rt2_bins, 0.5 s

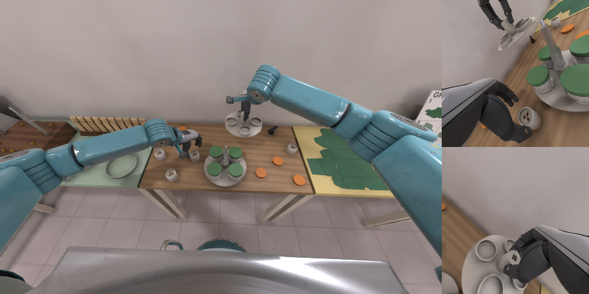R 602 -78 970, 0 0 -100, 100 0 0, 23, tips 15 28 124, 22 67 126, 4 64 125. L 506 137 849, -1 0 -100, -87 49 1, 56, tips 15 -11 124, 21 -82 126, 4 -83 125. Base. Head 2 53. Camera 136 3 1371, 60 2 -80, 4 -100 0

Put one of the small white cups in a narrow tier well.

0 54 168 167 128 128 128 233 128 126 130 128 130 129 128 128 128 128 128 127 128 128 128 105 128 128 128 128 128 128 128 128 128 128 128 128 128 128
